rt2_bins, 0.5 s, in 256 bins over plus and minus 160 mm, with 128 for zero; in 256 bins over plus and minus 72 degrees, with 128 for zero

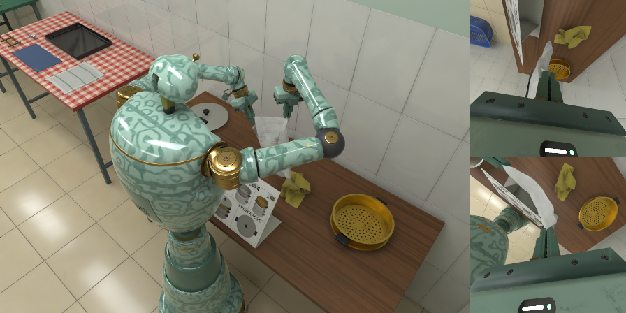R 412 -178 591, 0 6 -100, 81 -58 -3, 2. L 431 0 446, 0 -52 -85, 100 2 -1, 2. Base. Camera -492 -755 1462, 51 47 -72, 68 -74 -1

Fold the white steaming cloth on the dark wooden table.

0 128 100 124 131 128 129 245 116 142 208 167 129 127 254 128 128 128
